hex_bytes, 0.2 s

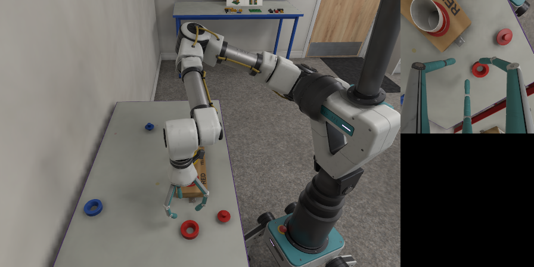R -49 683 451, 0 100 -1, 36 -1 -93, 69, tips 0 -41 199, 35 20 199, -35 20 199. Base. Camera 745, 0 65 76, 100 0 0

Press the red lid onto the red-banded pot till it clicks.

8008517F98168008009B6800800800800800800800800800800A007FF
